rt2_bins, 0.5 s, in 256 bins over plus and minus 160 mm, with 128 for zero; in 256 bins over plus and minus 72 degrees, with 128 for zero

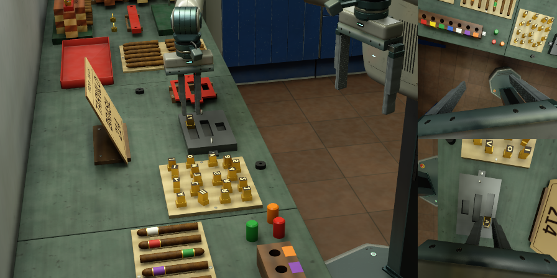R 534 -343 73, 0 0 -100, 93 -37 0, 26. L 459 248 326, 0 0 -100, 0 -100 0, 128. Base. Camera 1361 1184 921, -44 -76 -48, -86 51 -3

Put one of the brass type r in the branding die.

0 156 226 136 128 128 128 203 128 128 128 128 128 128 0 128 128 128
